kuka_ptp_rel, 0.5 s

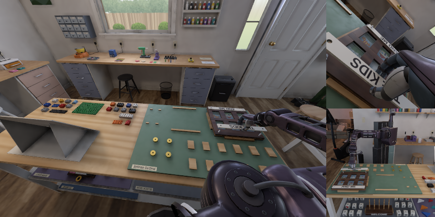R joints 84 132 -105 95 85 -33 12, 141 -643 89, 1 0 -100, 72 -70 0, 24, tips 12 20 104, 19 56 106, 5 56 106, -8 34 48, -18 34 44. Torso joints 635. Base. Camera 114 -57 565, 59 -48 -65, -63 -77 0

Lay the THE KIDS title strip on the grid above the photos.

PTP_REL {A1 -0.12, A2 -0.07, A3 -0.09, A4 -0.37, A5 -0.24, A6 0.14, A7 0.44}
GRIP(8.9)
